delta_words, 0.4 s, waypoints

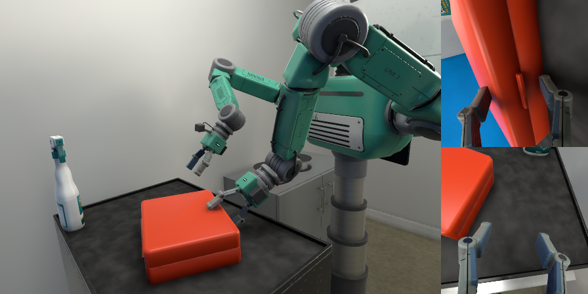R -103 266 843, -63 72 -30, -43 0 90, 65. L -20 329 625, -81 54 -25, 51 84 16, 69. Base. Camera 1340, -1 23 97, 100 6 0

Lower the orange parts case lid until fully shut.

R left 2 down 1 near 1 tipaway 0 L right 3 down 3 tipaway 1 tipright 4 open 23 B500500500
